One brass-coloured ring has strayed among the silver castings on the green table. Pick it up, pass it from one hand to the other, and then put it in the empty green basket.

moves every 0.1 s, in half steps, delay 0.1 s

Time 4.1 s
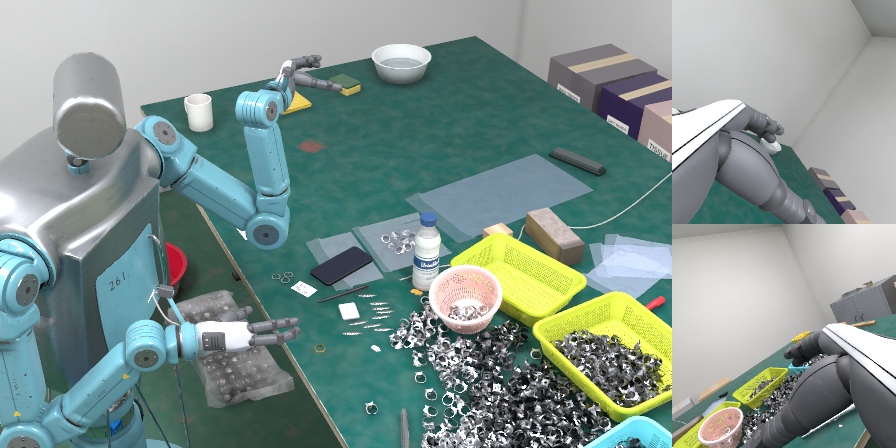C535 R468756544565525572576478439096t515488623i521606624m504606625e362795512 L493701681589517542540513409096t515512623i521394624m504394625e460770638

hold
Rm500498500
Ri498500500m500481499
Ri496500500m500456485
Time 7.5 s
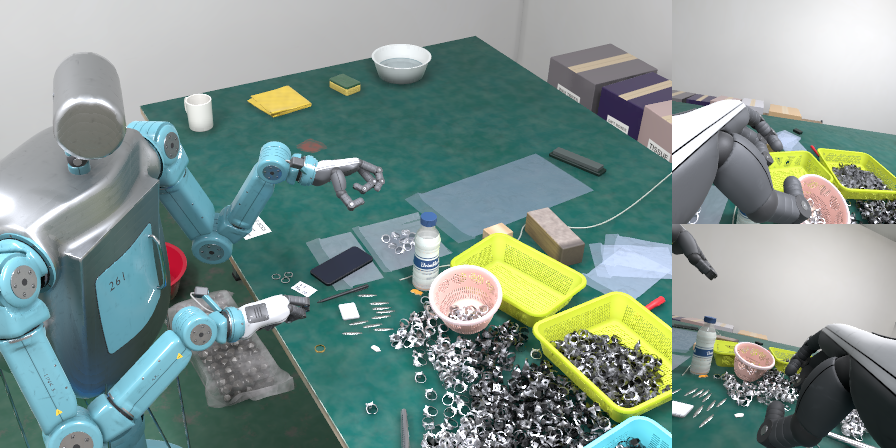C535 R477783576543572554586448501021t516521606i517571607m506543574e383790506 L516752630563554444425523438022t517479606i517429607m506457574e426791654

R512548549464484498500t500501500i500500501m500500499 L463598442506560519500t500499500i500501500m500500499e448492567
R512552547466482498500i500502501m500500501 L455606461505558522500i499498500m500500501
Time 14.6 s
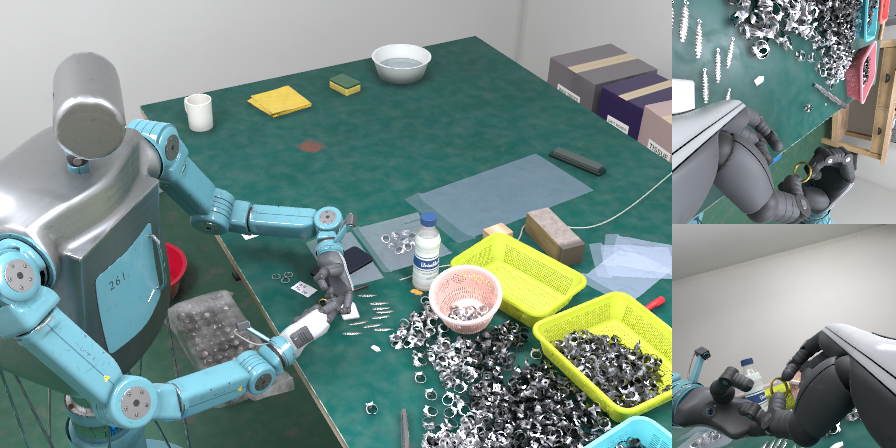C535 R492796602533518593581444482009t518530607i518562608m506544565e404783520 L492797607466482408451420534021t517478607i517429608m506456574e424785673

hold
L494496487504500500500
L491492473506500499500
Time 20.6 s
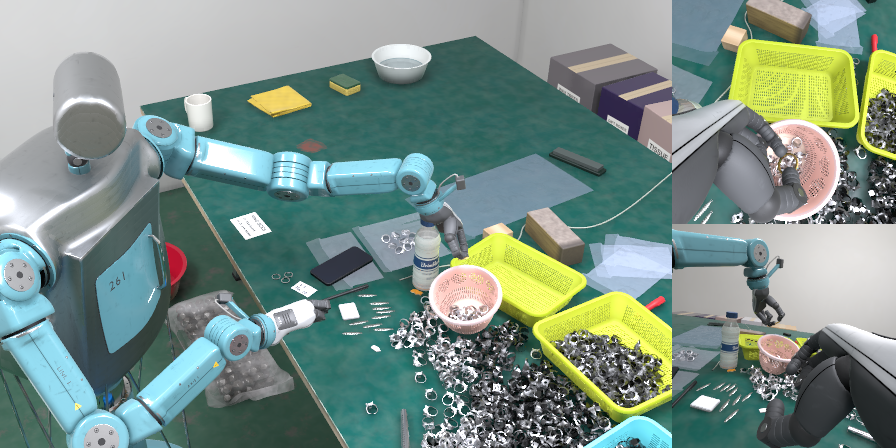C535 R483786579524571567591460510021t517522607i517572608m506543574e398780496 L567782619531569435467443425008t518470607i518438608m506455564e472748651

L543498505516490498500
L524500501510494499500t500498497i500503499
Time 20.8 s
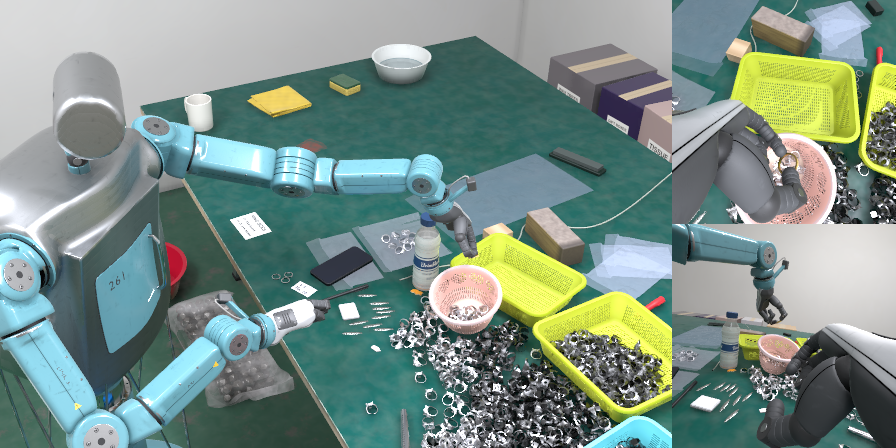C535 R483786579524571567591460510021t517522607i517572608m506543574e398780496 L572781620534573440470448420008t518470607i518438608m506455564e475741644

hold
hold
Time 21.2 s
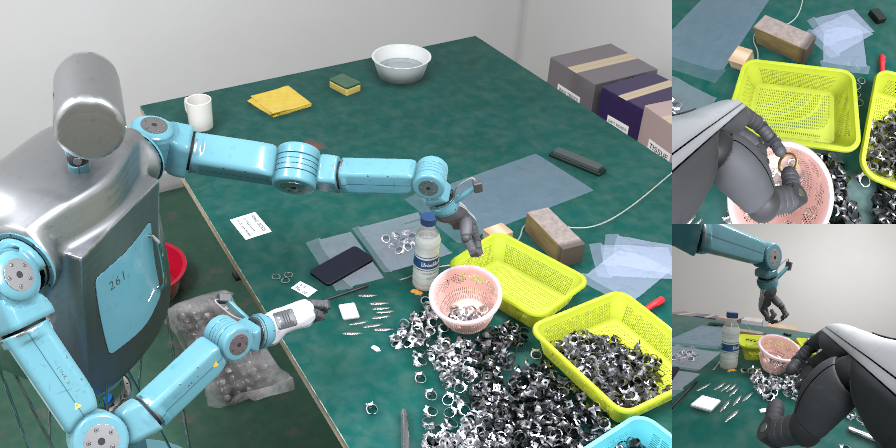C535 R483786579524571567591460510021t517522607i517572608m506543574e398780496 L574782620535574443472451418008t518470606i518438608m506455564e477735638

hold
L500500500
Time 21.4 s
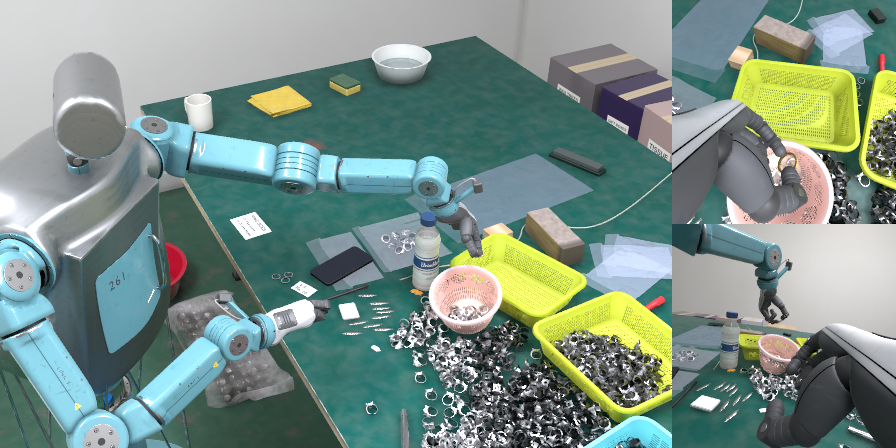C535 R483786579524570567591460510021t517522607i517572608m506543574e398780496 L574782620535574443472451418009t518470606i518438608m506455564e477735638

hold
R500498500e507502495 Le503510506
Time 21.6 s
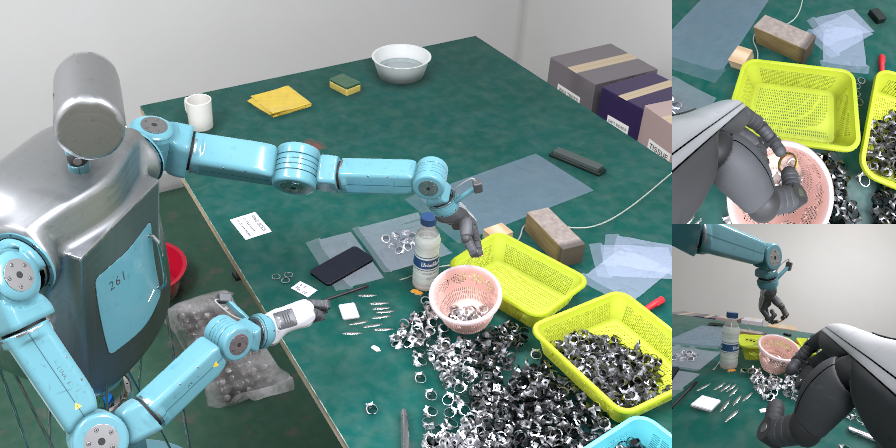C535 R483786579524571567591460510021t517522607i517572608m506543574e398780496 L574782620535574443472451418009t518470606i518438609m506455564e477735638

Re509508493 L500498500e503520512
Re509516495 Le504528514
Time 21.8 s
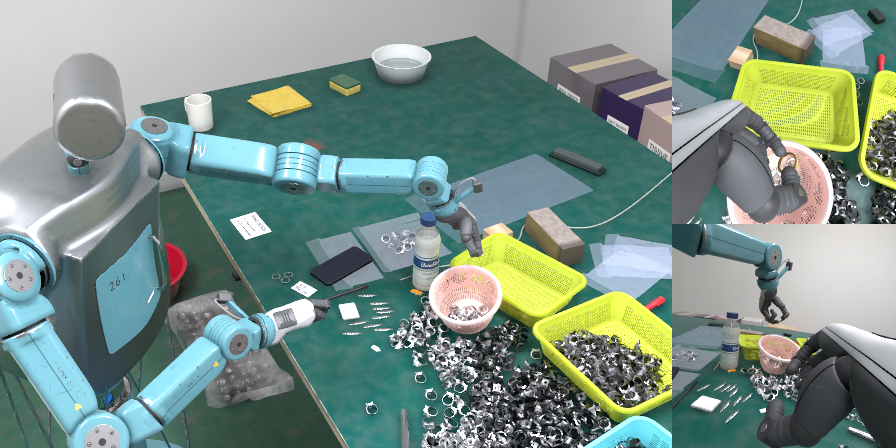C535 R483786579524570567591460510021t517522607i517572608m506543574e398780496 L574781620535574443472451418009t518470606i518438609m506455564e477735638

Re510520497 Le504528514
Re512524499 Le506532513
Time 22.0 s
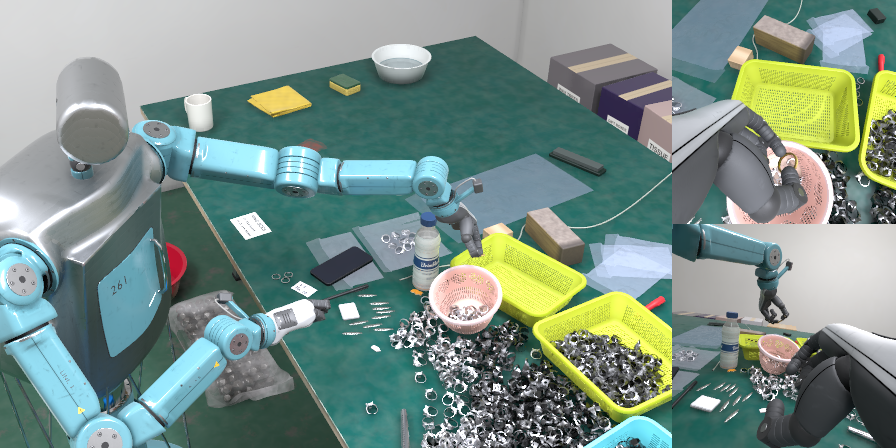C535 R483786579524571567591460510021t517522607i517572608m506543574e399781495 L574781620535574443472451418009t518470606i518438609m506455564e477738640

Re514526498 L500498500e508534515
R500498500e518530498 Le510536515
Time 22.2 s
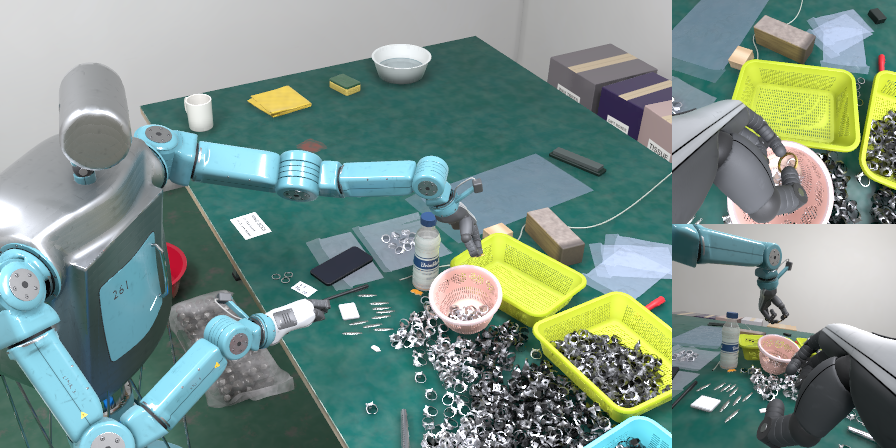C535 R483786579524570567591460510021t517522607i517572608m506543574e400784495 L574781620535574443472451418009t518470606i518438609m506455564e478741641

Re522532497 Le510538515
R500498500e524534497 Le512540513
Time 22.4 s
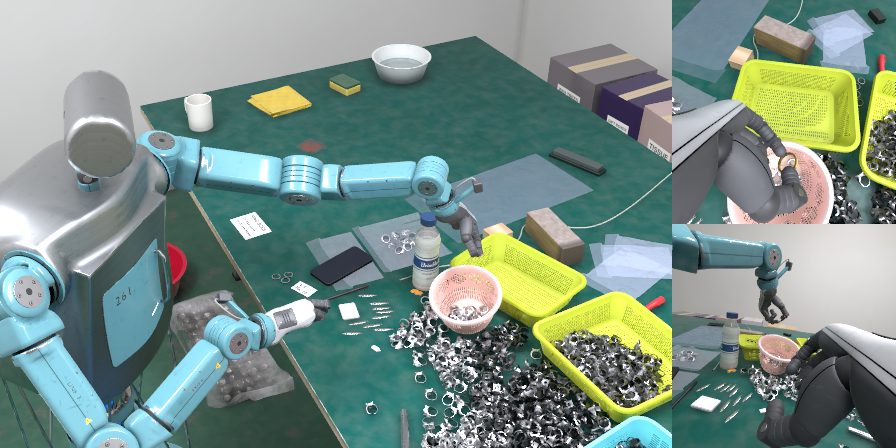C535 R483786579524571567591460510021t517522607i517572608m506543574e403788494 L574781620535574443471451418009t518470606i518438609m506455564e479747644

Re526536499 Le514540512
Re528538499 Le515538510
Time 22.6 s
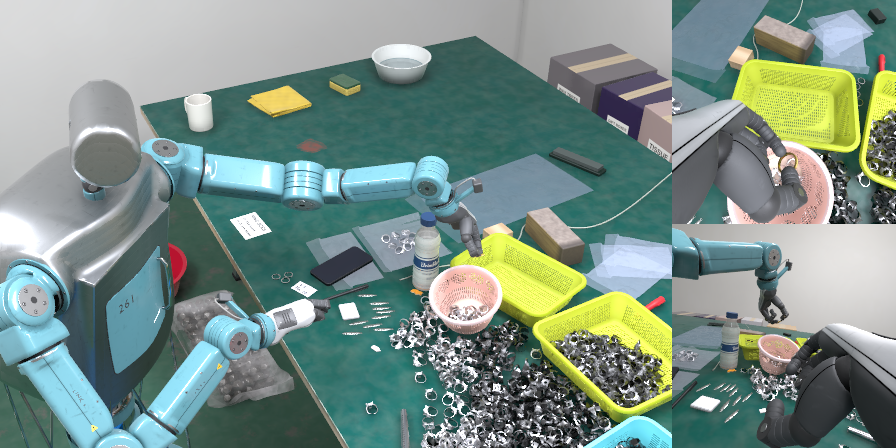C535 R483786579524571567591460510021t517522607i517572608m506543574e404790494 L574781620535574443472451418009t518470606i518438609m506455564e480750644

Re530538500 Le515538510
Re532536500 Lt499499500i501505498e515536508
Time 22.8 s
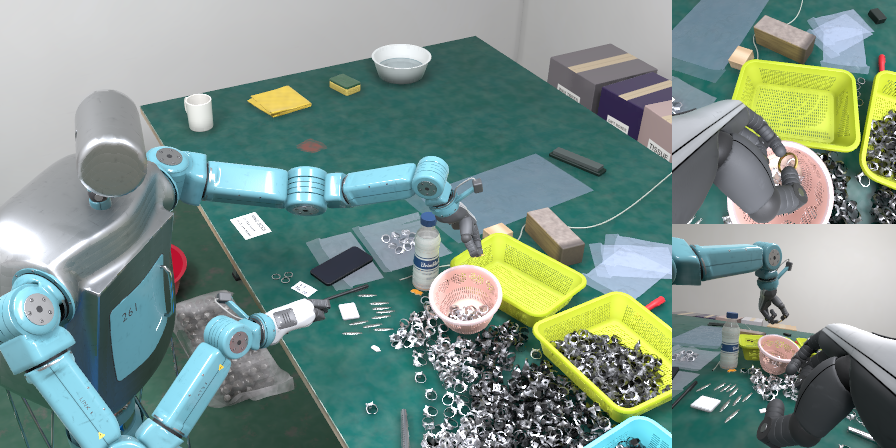C535 R483786579524571567591460510021t517522607i517572608m506543574e407794494 L574781620535574443471451418009t518470606i518438609m506455564e482754645

Re532536500 Le517536506
Re534534502 Le517534504
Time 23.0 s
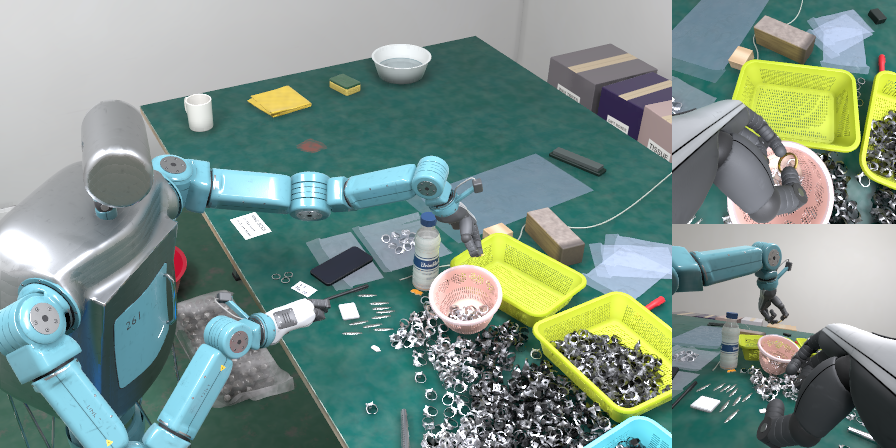C535 R483786579524571567591460510021t517522607i517572608m506543574e410798494 L574781620535574443471451418008t518470606i518438608m506455564e483758646

Re535534504 Le517532504
Re537532504 Le517530504
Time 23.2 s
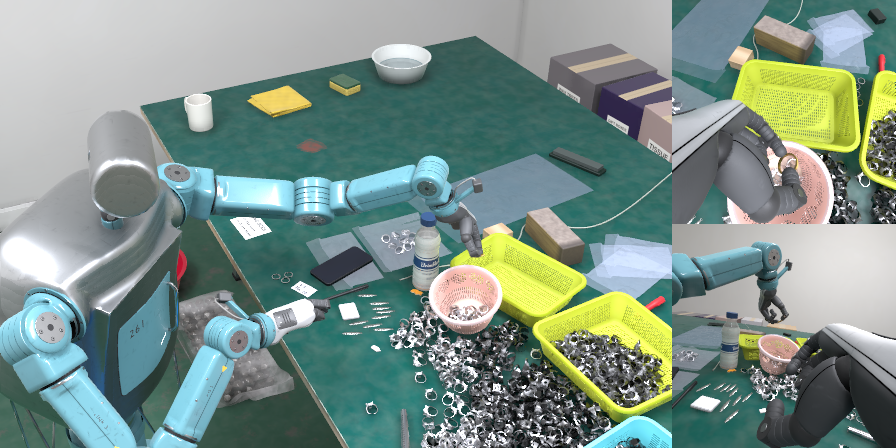C535 R483786579524571567591460510021t517522607i517572608m506543574e413802494 L574781620535574443471451418009t518470607i518438608m506455564e485761647

Re539532503 Le518530502
Re541530505 Le518532502
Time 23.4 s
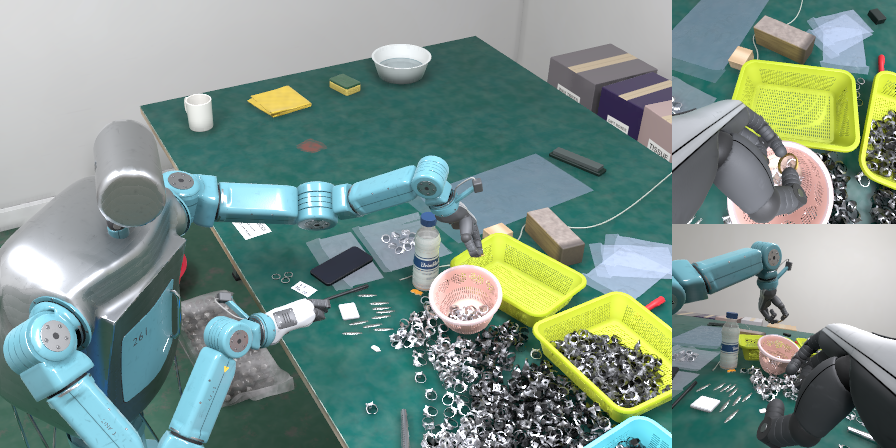C535 R483786579524571567591460510021t517522607i517572608m506543574e417805494 L574781620535574443471451418009t518470607i518438608m506455564e487765647

Re541530505 Le518530502
R500500500e541528507 L500500500e518528500
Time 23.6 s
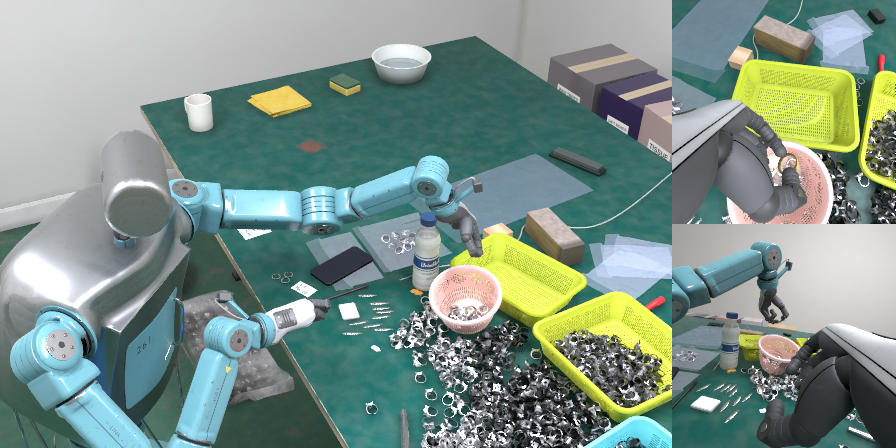C535 R483786579524571567591460510021t517522607i517572608m506543574e421809495 L574781620535574443471451418009t518470607i518438608m506455564e489768648

Re541526507 Le518528500
Re537522505 Le516524498
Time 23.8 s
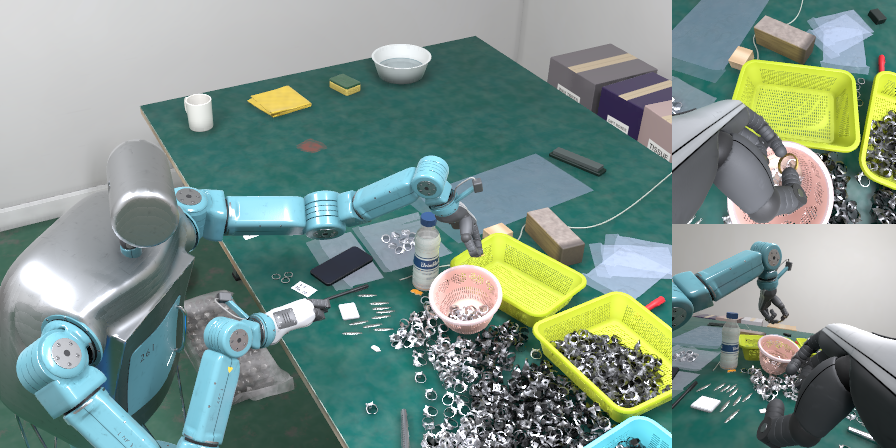C535 R483786579524571567591460510021t517522607i517572608m506543574e425812496 L574781620535574443471451418009t518470607i518438608m506455564e491771648

Re531516506 L500502500e514518498
R500502502e523512505 L500502500e510514499
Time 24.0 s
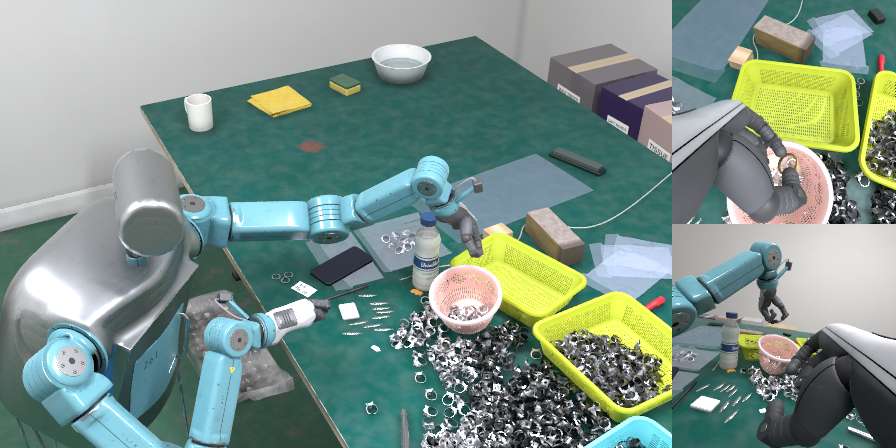C535 R483786579524570567591460510021t517522607i517572608m506543574e429814496 L574781620535574443471451418009t518470607i518438608m506455564e492774647

Re519510504 Le508512499
hold
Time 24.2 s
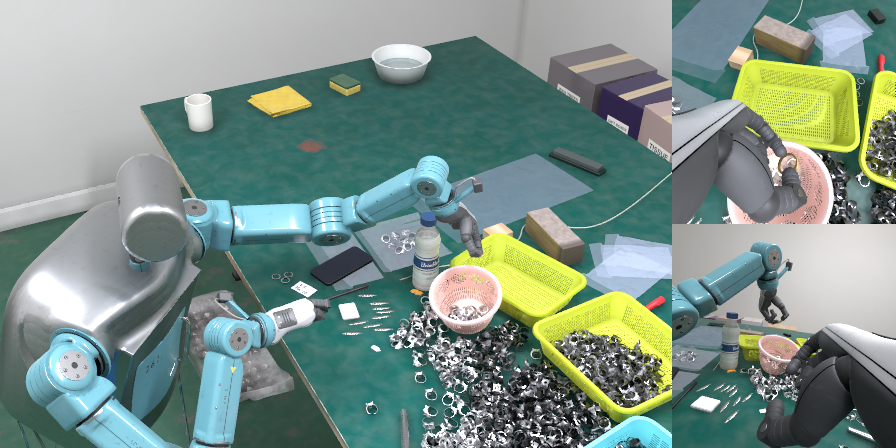C535 R483786579524571567591460510021t517522607i517572608m506543574e432815497 L574781620535574443471451418009t518470607i518438608m506455564e493775647

Re510506503 Le504506500
hold
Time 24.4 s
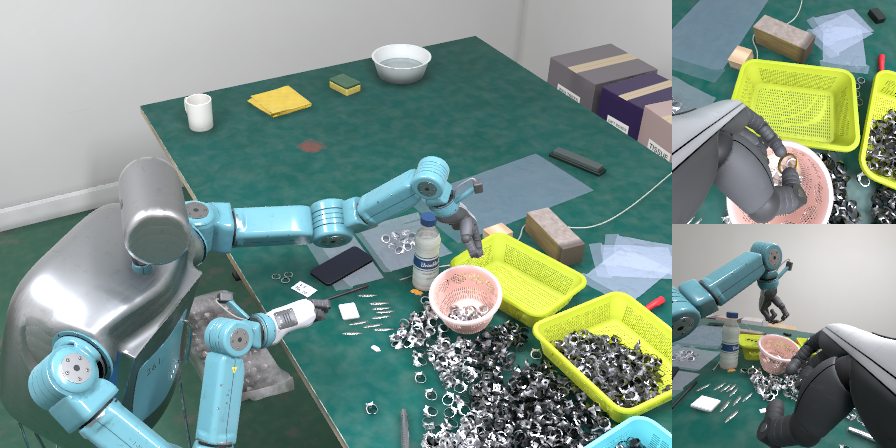C535 R483786579524571567591460510021t517522607i517572608m506543574e433816497 L574781620535574443471451418009t518470607i518438608m506455564e494776647

hold
hold
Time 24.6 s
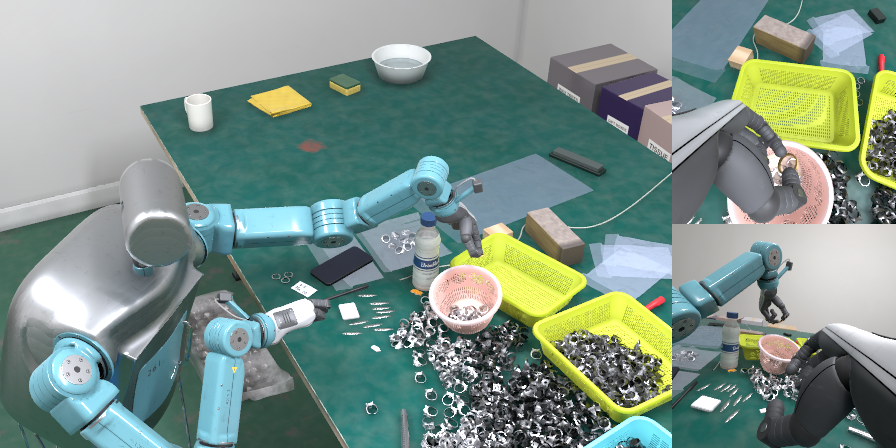C535 R483786579524571567591460510021t517522607i517572608m506543574e434817497 L574781620535574443471451418009t518470607i518438608m506455564e494777647

hold
hold
